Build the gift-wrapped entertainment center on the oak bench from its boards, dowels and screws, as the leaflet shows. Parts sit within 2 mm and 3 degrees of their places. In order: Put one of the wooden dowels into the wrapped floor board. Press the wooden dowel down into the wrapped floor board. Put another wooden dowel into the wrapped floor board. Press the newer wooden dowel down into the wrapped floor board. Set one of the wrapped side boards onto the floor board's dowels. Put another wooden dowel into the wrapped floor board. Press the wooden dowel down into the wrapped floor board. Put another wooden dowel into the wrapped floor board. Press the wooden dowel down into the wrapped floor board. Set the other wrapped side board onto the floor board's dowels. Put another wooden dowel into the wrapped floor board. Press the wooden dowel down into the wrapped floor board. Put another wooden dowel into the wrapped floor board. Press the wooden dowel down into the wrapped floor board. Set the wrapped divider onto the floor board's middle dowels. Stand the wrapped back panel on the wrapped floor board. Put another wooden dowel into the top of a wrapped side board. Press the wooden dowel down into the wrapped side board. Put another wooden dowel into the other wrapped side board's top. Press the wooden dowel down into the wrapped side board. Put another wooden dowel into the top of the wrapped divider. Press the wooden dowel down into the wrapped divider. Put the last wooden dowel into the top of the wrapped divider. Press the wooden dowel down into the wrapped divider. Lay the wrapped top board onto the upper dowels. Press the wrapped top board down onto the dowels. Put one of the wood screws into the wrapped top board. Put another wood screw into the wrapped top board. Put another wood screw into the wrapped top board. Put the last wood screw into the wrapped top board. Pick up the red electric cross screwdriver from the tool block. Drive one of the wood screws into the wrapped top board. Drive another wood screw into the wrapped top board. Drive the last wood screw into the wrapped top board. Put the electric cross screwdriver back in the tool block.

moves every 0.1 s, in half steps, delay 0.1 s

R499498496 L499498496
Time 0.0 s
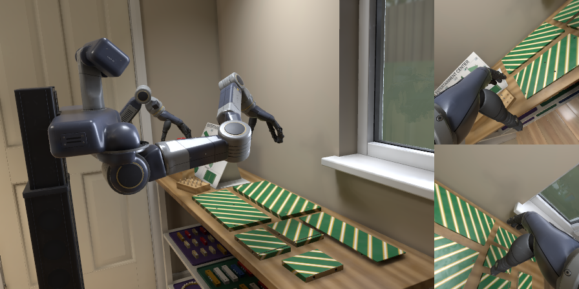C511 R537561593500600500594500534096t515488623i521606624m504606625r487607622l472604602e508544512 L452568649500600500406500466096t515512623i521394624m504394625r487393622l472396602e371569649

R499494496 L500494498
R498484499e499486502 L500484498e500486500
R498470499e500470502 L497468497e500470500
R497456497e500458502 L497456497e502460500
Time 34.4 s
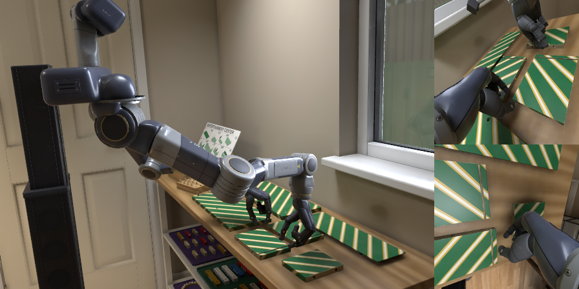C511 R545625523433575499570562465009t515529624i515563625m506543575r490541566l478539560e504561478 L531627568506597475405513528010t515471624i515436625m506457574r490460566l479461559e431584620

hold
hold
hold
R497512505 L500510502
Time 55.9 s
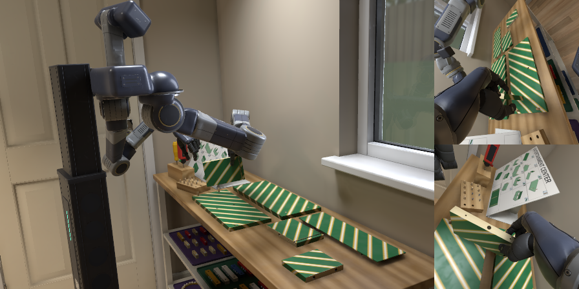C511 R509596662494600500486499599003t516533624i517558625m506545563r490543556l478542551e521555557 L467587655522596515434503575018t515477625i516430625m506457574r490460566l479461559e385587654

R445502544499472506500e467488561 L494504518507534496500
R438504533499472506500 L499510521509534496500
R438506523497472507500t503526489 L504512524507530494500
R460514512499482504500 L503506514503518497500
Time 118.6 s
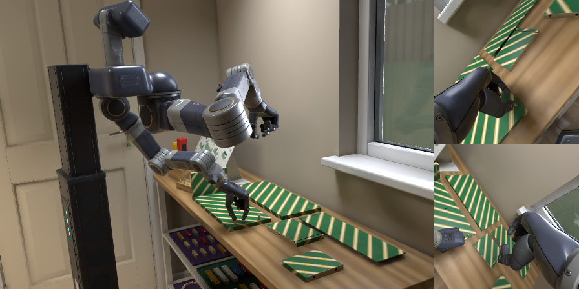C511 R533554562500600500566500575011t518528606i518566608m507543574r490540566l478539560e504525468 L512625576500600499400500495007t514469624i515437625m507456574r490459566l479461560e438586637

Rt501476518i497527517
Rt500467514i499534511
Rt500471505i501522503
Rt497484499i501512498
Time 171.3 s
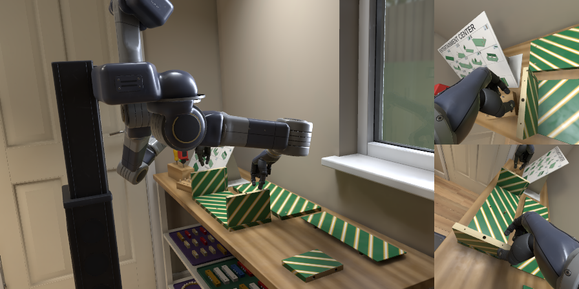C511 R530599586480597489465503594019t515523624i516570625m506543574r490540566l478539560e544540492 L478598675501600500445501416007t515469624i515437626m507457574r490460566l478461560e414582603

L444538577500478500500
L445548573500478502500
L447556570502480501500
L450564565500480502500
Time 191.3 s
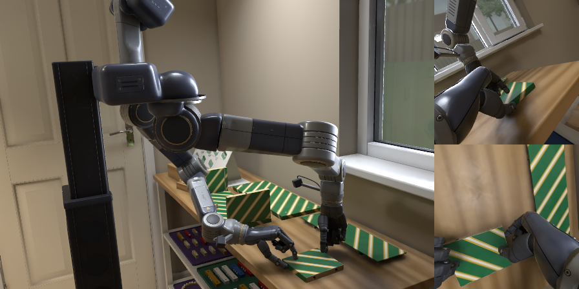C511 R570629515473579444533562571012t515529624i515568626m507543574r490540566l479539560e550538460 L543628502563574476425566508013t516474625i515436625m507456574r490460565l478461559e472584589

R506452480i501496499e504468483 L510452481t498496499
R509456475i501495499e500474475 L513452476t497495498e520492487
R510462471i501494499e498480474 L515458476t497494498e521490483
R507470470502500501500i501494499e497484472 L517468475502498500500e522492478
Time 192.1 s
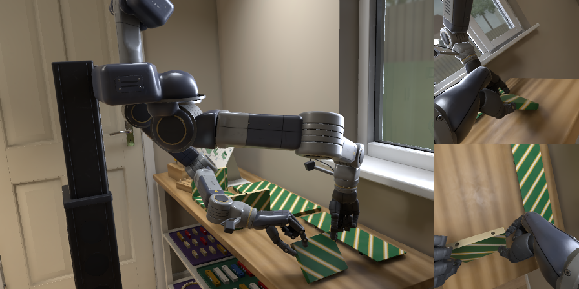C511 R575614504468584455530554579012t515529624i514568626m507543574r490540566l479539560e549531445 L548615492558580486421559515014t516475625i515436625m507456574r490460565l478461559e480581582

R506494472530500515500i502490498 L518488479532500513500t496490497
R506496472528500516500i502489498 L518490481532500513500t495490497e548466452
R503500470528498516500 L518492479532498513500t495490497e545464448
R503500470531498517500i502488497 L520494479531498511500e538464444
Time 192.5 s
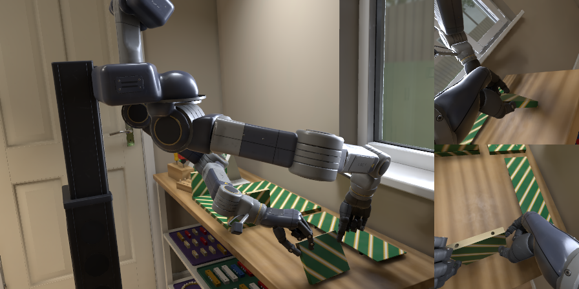C511 R577613499460588475526537589012t515529624i514568626m507543574r490540566l479539560e544538434 L551613487549587505416546528012t517473625i515436625m507456574r490460565l478461559e490575572

R505502468531498517500 L519496477531500511500t494490497
R504504466528498516500i502487497 L521498476532500513500t494489497
R506508466528498516500i502487497 L523500474532500513500t493489497
R504510466526498516500 L523502476529500512500
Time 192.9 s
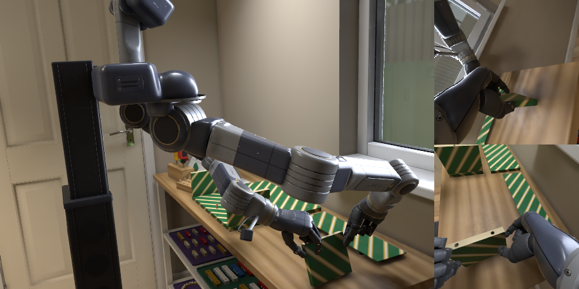C511 R580613494450587495522518596011t515529624i515567626m507543574r490540566l479539560e540546430 L553613481539589525412529537011t516472624i515436625m507456574r490460565l478461559e496568558

R498510476517498510500i502486496 L517502486518500506500
R493508487e506502507 L512502497
Ri502485496e505496505 Lt495489498
hold
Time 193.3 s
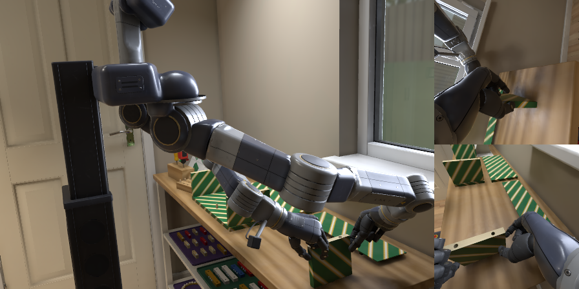C511 R582614490446584505522508597011t515529624i515566626m507543574r490540566l479539560e539550431 L555614477535587534410520539011t515472624i515436625m507456574r490460565l478461559e498564548

hold
Ri503485496 Lt495488497
Ri503484496
R490504494 L510500506
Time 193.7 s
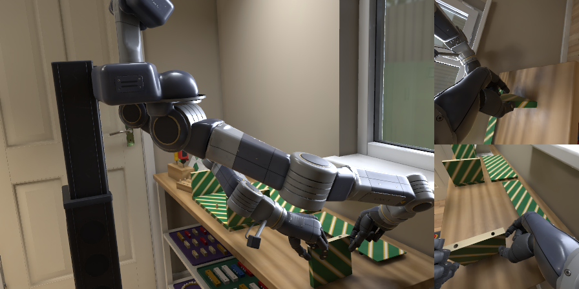C511 R582614490446584505522509597011t515529624i515566626m507543574r490540566l479539560e539550431 L555614477535587534410520539010t515471625i515436625m507456574r490460565l478461559e498563547

R492504492 L511500504
R494504491i503484495 L511502504
R492506494 L509502504
R493506496 L507502504
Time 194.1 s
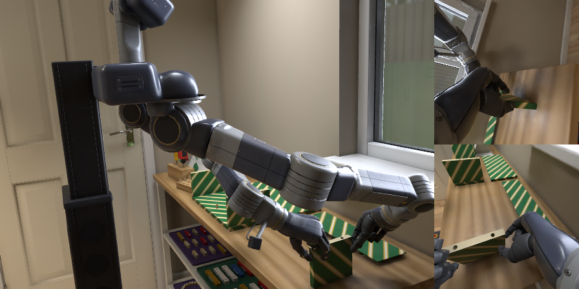C511 R583614489446584505522509597010t515529624i515564625m507543574r490540566l479539560e539549431 L555614476535587534410520539010t515471625i515436625m507456574r490460565l478461559e498563546

L506502507t495489496
R491504498 L504502507
Ri502487496 L503502505
R492504500499498502500 L503502505
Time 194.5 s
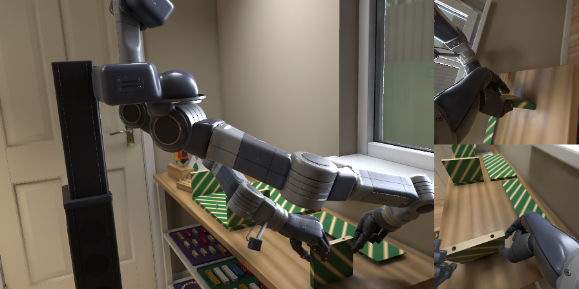C511 R584614489446584505522509597009t515529624i515562625m507543574r490540566l479539560e540550432 L555614475535587534410520539008t515469624i515436625m507456574r490460565l478461559e498563546

R492504500i502489497 L503500505
R492504500i502490497 L501500506t496493498
R494504499i501492498 L501500506
R494504501 L499500504t496494499
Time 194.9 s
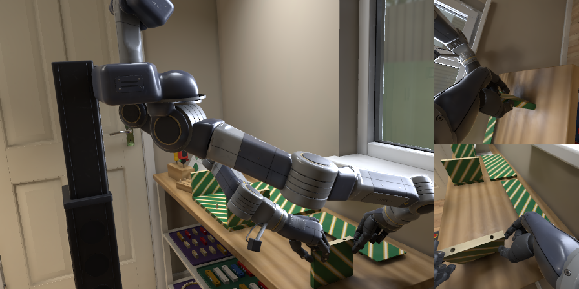C511 R584615489446584504522509597007t515529624i516560624m507543574r490540566l479539560e540550433 L555614475535587534410521539007t514468623i515436625m507456574r490460565l478461559e498563545

R496502501i501494498 L499500504t497495499
R499502502i501496499 L496500501t497496499
R503502503i501497499 L494498499t498497499
R510500508i500499500 L485498495t499498499
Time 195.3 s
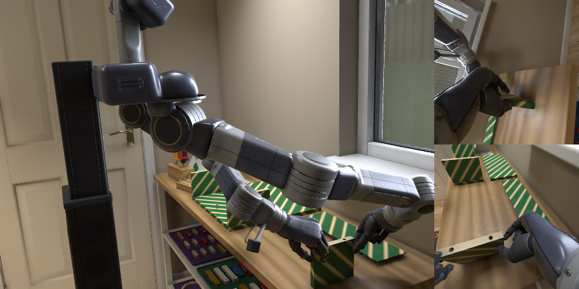C511 R585615489445584504521509597006t515529624i516557624m507543574r490540566l479539560e541550434 L554615475535587534410521539005t512466623i515436625m507456574r490460565l478461559e497564545

R515500511i500502500 L477498491500500500500t501500500
R510498508i499507501 L482498494t503504501
R501498504i499507502 Lt503506502
hold
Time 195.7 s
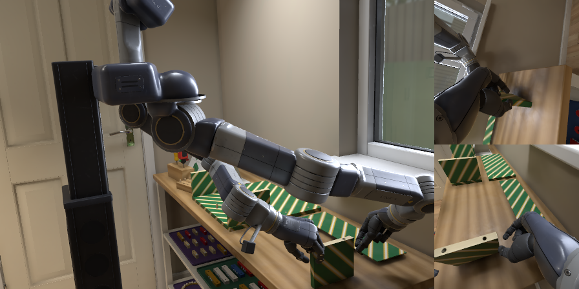C511 R587615491445583504521509597008t515529624i516560624m507543574r490540566l479539560e543549440 L551614474535587534410521539006t513467623i515436625m507456574r490460565l478461559e497564544

Ri499503501
hold
hold
hold
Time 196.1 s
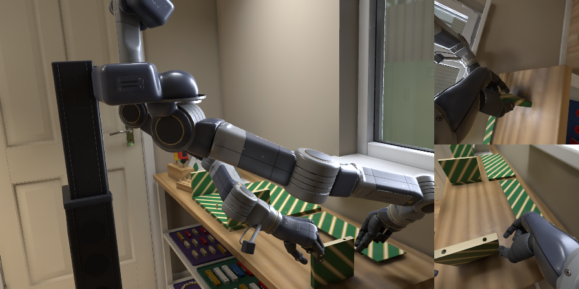C511 R587615491445583504521509597010t515529624i515564626m507543574r490540566l479539560e543549440 L551614474535587534410521539009t514470625i515436625m507456574r490460565l478461559e497564544

hold
hold
hold
hold
R505476497501492494500t500495500i500506500 L464496502503498503500t501507500i500494501e501498498
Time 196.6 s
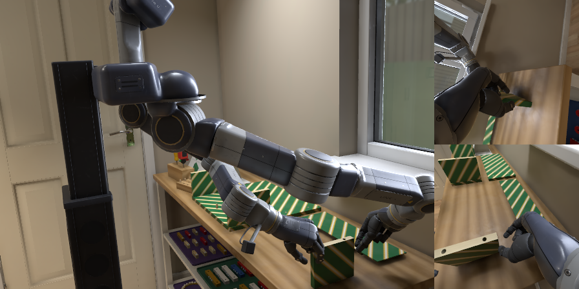C511 R587615491445583504521510597010t515529624i515564626m507543574r490540566l479539560e543549440 L551614474535587534410521539009t514470625i515436625m507456574r490460565l478461559e497564544

R510454491503484487500t500494500 L434494509504494507500
R504446491504480483500 L437488540502494508500t500505500
R491452490506480482500 L454484575498492509500
R486462493505482485500e493480469 L469484594496492509500e498518587
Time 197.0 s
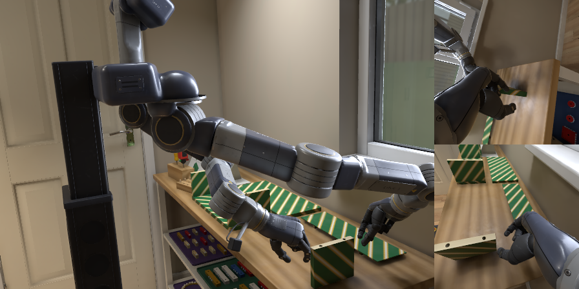C511 R589608489452588500512506599018t515524624i515570626m507543574r490540566l479539560e543546437 L541613477531588537409517537018t515476625i515430626m507456574r490460565l478461559e497566547

R483472496505484485500e493482471 L478484600496492507500e493514592
R479478497503484487500 L483482601496492507500e485514594
R476482495504486489500 L485482600496492507500e477514594
R477486497504488489500 L489482601493492506500e471510595
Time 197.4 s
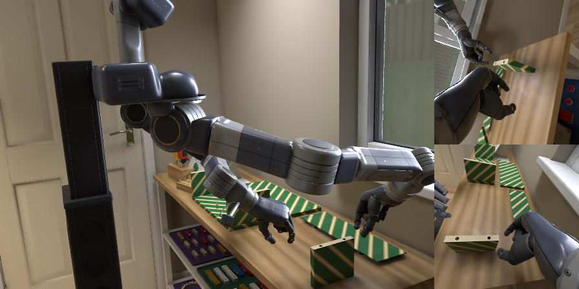C511 R587602488463593498499502600018t515523624i515570626m507543574r490540566l479539560e541542430 L536610498524591534406513531019t515477625i515430626m507456574r490460565l478461559e495570567

R477488499504488489500 L489482601493492506500
R477490499504486489500 L489482601493492506500
R477492499504488489500 L489482601491492506500e447502589
R479496499504488489500 L489482599491492506500e443496588
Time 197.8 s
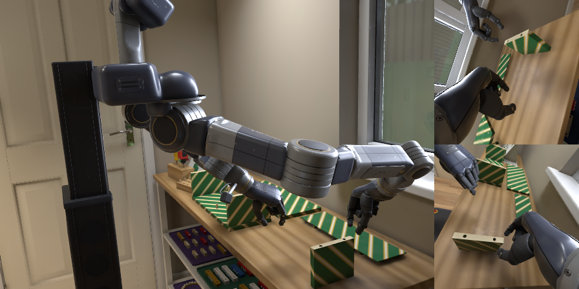C511 R582599487471596497489500599018t515523624i515570626m507543574r490540566l479539560e538541424 L534606520518594530404510525019t515477625i515430626m507456574r490460565l478461559e486572588

R480498501504488489500 L489480599491492506500e435494581
R480498501504488489500 L488480597489492507500e428492577
R480500501504486489500 L486478598487492507500e421490572
R482502502504486489500 L482478599487492507500e415488565
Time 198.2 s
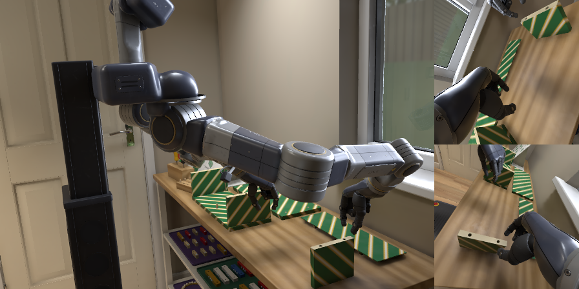C511 R579599487480598497480499598018t515523624i515570626m507543574r490540566l479539560e535542420 L532602541512596524402508519019t515477625i515430626m507456574r490460565l478461559e472571607

R484504504503486487500 L480478599485490506500e409484557
R488506503503486487500 L476478598483490506500
R491508504503486487500 L472476597483490508500
R493510506505484486500 L466474592481488509500
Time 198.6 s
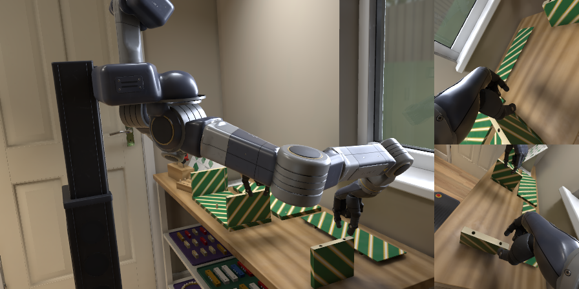C511 R576600487490599498469499595018t515523624i515570626m507543574r490540566l479539560e533543418 L527598563506599513401505512019t515477625i515430626m507456574r490460565l478461559e451568619

R497514505505484486500 L465476584481488509500
R499514502502490491500 L475484551487492505500e447484511
R500512500 L490494517e485490506
hold
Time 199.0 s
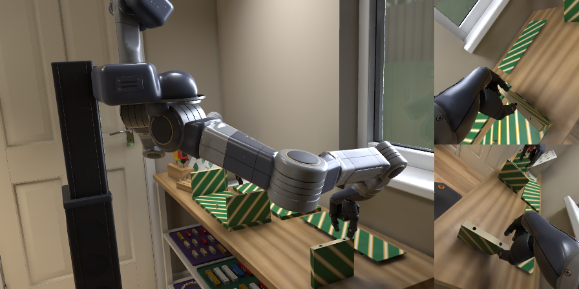C511 R576603489499600500460500592018t515523624i515570626m507543574r490540566l479539560e532545418 L521593579500600500400500504019t515477625i515430626m507456574r490460565l478461559e433565624

hold
hold
R496498501
hold
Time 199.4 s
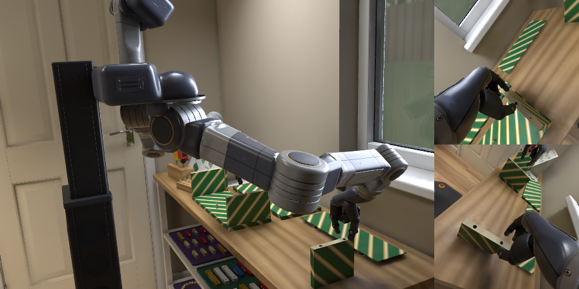C511 R576604488499600500460500591018t515523624i515570626m507543574r490540566l479539560e532546418 L521593579500600500400500504019t515477625i515430626m507456574r490460565l478461559e433565624

hold
R500510500501502498500
R500520502501502496500
R500532500e501510506
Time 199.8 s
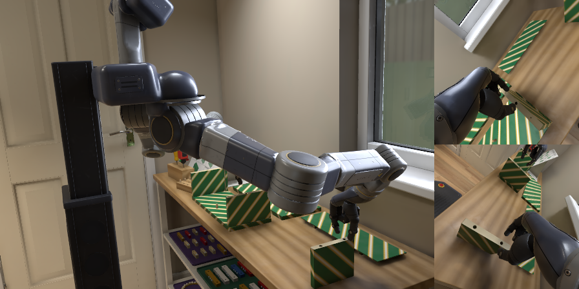C511 R576605489500600500460500592018t515523624i515570626m507543574r490540566l479539560e532546418 L521593579500600500400500504019t515477625i515430626m507456574r490460565l478461559e433565624

R500542500e502514510
R498542500e501520512
R498534500e500518510
R498520500 L498500500
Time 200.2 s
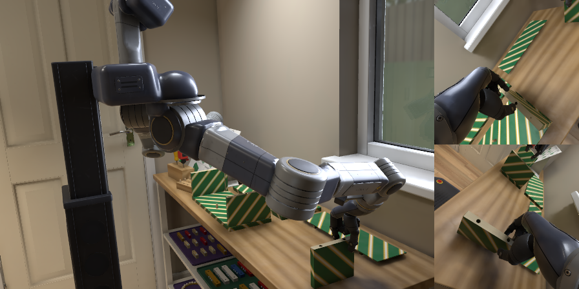C511 R577614489500600500460500592018t515523624i515570626m507543574r490540566l479539560e531550419 L521593579500600500400500504019t515477625i515430626m507456574r490460565l478461559e433565624

hold
hold
Rm499501504
Rt500504500i500495500
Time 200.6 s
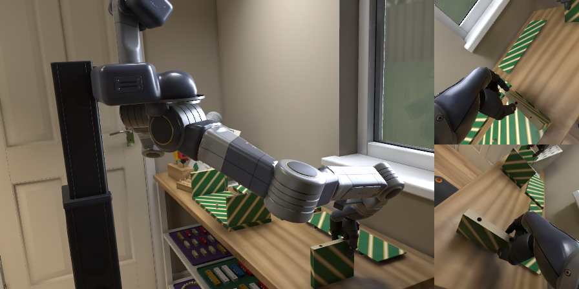C511 R577615489501600501460500592018t515523624i515570626m507543571r490540566l479539560e531551420 L521593579500600500400500504019t515477625i515430626m507456574r490460565l478461559e433565624

Rt500505500i500494500m500500503
Rt500505500i500494500
Rt500504500i500494500m500500503
Rt500504500i500494500
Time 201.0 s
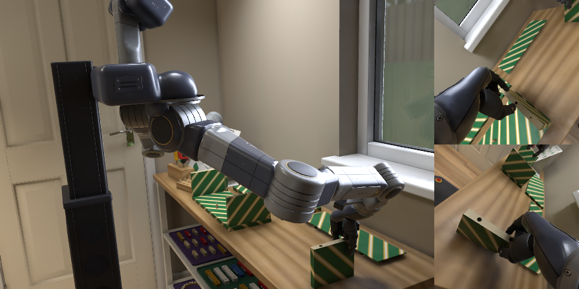C511 R577615489501600501460500592011t515528624i515564626m507543571r490540566l479539560e531551419 L521593579500600500400500504019t515477625i515430626m507456574r490460565l478461559e433565624

Rt500504500i500494500
Rt500501500i501493500
Rt500499500i501493500
Rt500506498i501493497
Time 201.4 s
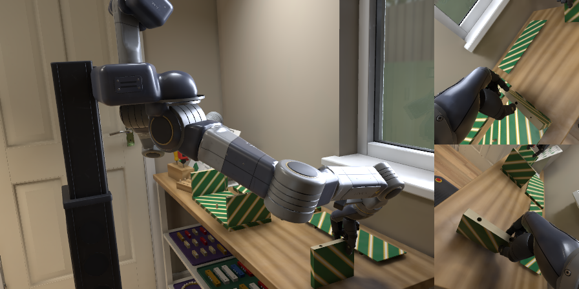C511 R577615489501600501460500592006t515530625i516558627m506543571r490540566l479539560e531551419 L521593579500600500400500504019t515477625i515430626m507456574r490460565l478461559e433565624

Rt502518495i503483493m500501500r500500498l500500498
Rt503527490i505475487m500501498r500500497l501500497
Rt503528489i505473486m500500497
Rt503529488i505473486m500500497r500500497l501501497
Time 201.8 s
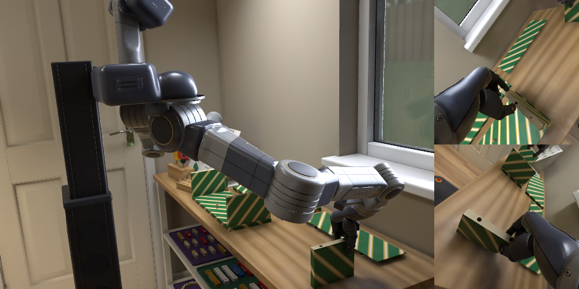C511 R577616489501600501460500592004t515531624i516556625m506544569r490540563l479539557e531551420 L521593579500600500400500504019t515477625i515430626m507456574r490460565l478461559e433565624

R497504497m500500497r500500497
Rt503528489m500500497l500500498
Ri505472486m500500497r500500497l500500498
hold
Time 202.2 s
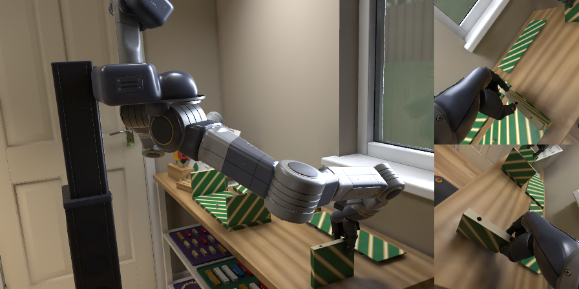C511 R577616489501600501461500592003t515532624i517557626m506544565r490540560l479540555e531551419 L521593579500600500400500504019t515477625i515430626m507456574r490460565l478461559e433565624

R497502497m500501498r500501497l500501498
R497496497
R498486499
R498472499r500501499l500501499
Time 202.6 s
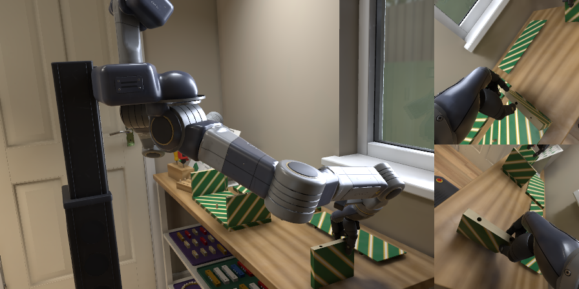C511 R577615489501600500460500592004t515532624i516557625m506545563r490541557l478541552e531551419 L521593579500600500400500504019t515477625i515430626m507456574r490460565l478461559e433565624

R498460500
R498446500e507472494
R498438499r499501499l500500499e506466492
R498458499
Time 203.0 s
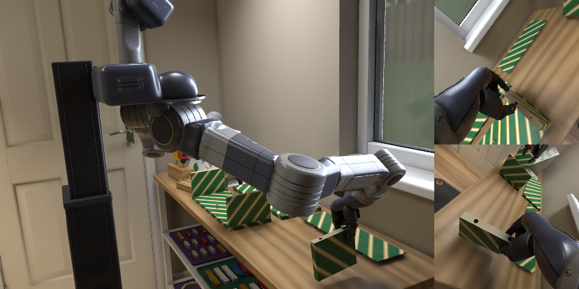C511 R577606489501600500460500592004t515532624i516557625m506545563r490542557l478542552e532547418 L521593579500600500400500504019t515477625i515430626m507456574r490460565l478461559e433565624

hold
R498498500
hold
B500501501
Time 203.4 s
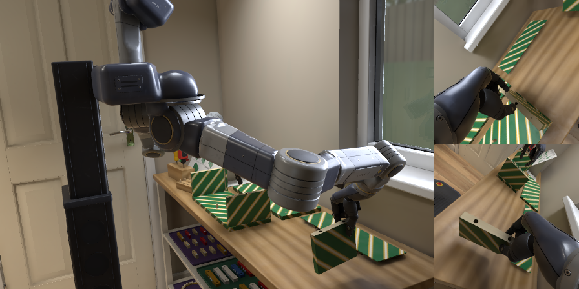C511 R577602489501600500460500592004t515532624i516557625m506545563r490542556l478541551e532544417 L521593579500600500400500504019t515477625i515430626m507456574r490460565l478461559e433565624

B500505511
B501512528
B501520544
B501524551
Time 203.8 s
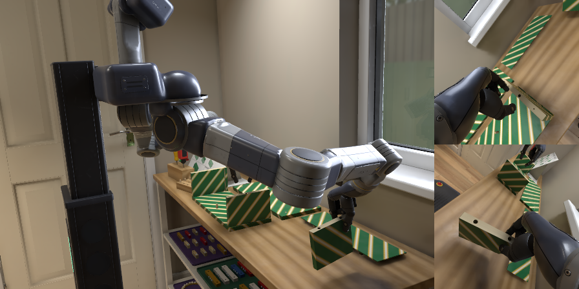C511 R577603499501600501455499590004t515532624i516557625m506545563r490542556l478541551e534544423 L516593586500600501400500498019t515477625i515430626m507456574r490460565l478461559e427564626

B501522549
B501516537
B500508519
hold
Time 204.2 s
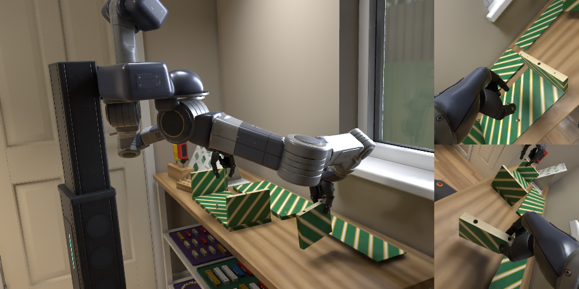C511 R572602527501600500444501583004t515532624i516557625m506545563r490542556l478541551e541544446 L500593606500600500401500485019t515477625i515430626m507456574r490460565l478461559e407565632

hold
hold
Rt505528489r500501500
hold
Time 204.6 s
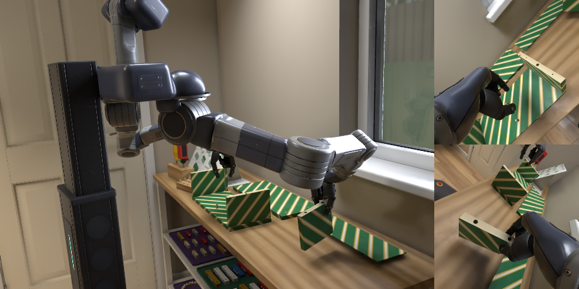C511 R573603525501600501444500583004t515532624i516557625m506545563r490542556l478541551e542544447 L501593604500600500401500485019t515477625i515430626m507456574r490460565l478461559e406565632

hold
hold
hold
R498490499
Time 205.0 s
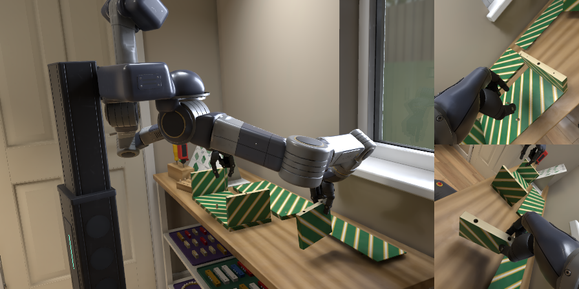C511 R572602526501600500444500583004t515532624i516557625m506545563r490543556l478541551e542544447 L500593604500600500401500485019t515477625i515430626m507456574r490460565l478461559e406565632

R498480500
R498470500
R493462506 L497496503500502500500
R473456533500502500500e510480508 L491482514500514500500
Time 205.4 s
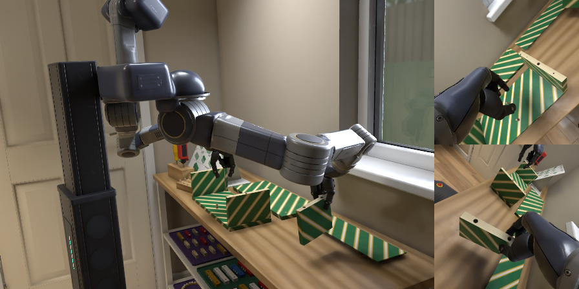C511 R572598526501600500444500583004t515532624i516557625m506545563r490543556l478541551e542543447 L500593604500600500401500485019t515477625i515430626m507456574r490460565l478461559e406565632

R454454566500504498500e517476521 L486468528500526500500
R448454584498504499500e523476536 L480458527500530498500
R451454590498504500500e529472551 L474456521501532498500
R458458592500506500500e528474559 L472458511503534495500
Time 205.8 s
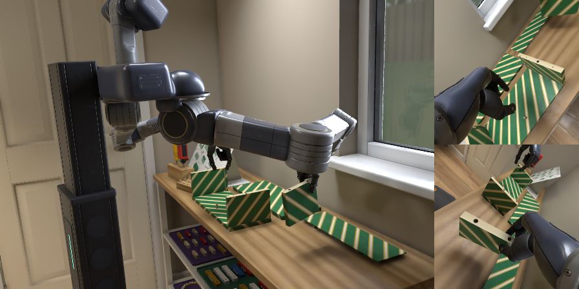C511 R563588541502600499446501584004t515532624i516557625m506545563r490543556l478541551e545538451 L497586609500600500400500504019t515477625i515430626m507456574r490460565l478461559e401559634

R463462593500506500500e525480564 L470460503503534495500
R463466595500506500500e523480573 L469462497503532495500
R463470597e521474581 L468464495503532495500
R464474599500504502500e516476585 L468468493505534495500
